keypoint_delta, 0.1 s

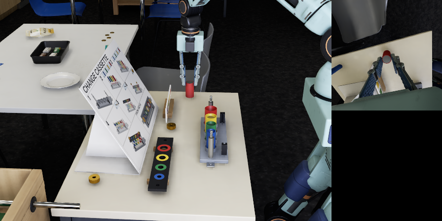R 81 676 1589, 0 100 1, 100 0 -8, 31. Base. Camera 1548, -1 45 89, 100 2 0

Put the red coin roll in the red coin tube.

R500494500509500499491500501 B500500500
